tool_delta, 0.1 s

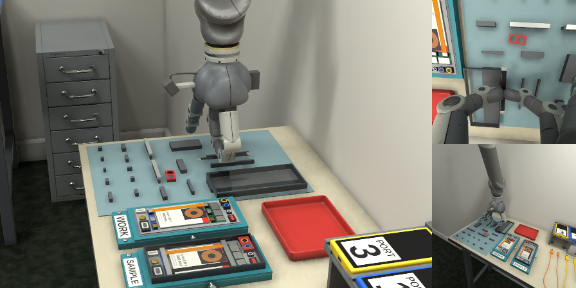R 18 544 1080, 1 100 -4, -24 4 97, 0, tips 0 -12 158, 30 121 160, 0 9 160, -30 120 161. Base. Camera 590, 1 44 90, 100 -1 0

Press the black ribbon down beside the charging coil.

R528459501499500500500t500501499i500499500m500498499r500500500 B500500500
